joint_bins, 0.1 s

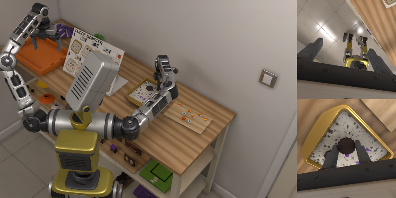R joints 101 38 -112 54 -74 84 -97, 574 -348 89, -1 0 -100, -94 -34 0, 41. L joints 157 29 -128 66 140 -115 29, 397 240 453, 0 0 -100, 0 -100 0, 110. Torso joints 390. Base. Camera -1020 -341 1477, 73 3 -68, 8 -100 4

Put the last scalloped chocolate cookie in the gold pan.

127 127 128 126 128 128 128 78 128 128 128 128 128 128 128 255 128 128 128 128
